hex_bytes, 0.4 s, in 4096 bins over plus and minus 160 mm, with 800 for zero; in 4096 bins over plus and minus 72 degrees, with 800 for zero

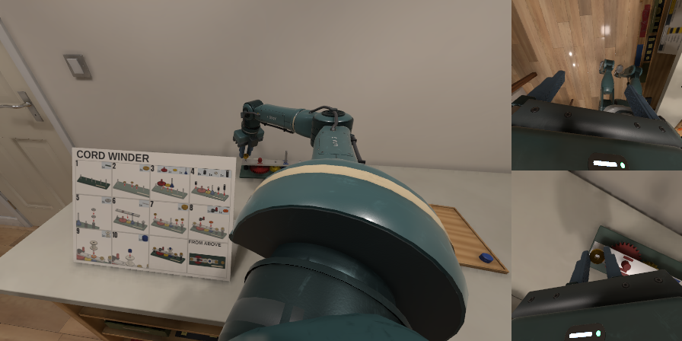R -44 402 716, -18 95 25, 83 1 56, 26. L -374 154 -242, 0 100 0, 41 0 91, 110. Base. Head -66 34. Camera 493, 0 56 83, 100 0 0

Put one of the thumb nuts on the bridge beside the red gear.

80F803836800800800DA5800800800800800800000800800800800800
